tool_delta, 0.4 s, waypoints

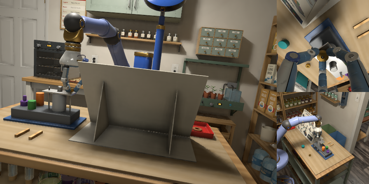R -254 157 762, -1 100 0, -95 -1 -30, 20, tips 0 -18 147, 15 8 146, -18 9 146. Base. Camera 313, 2 18 98, 99 -11 0

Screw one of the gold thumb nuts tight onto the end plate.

R501502500501500610485t500508497i490499496m510492495 B500500500
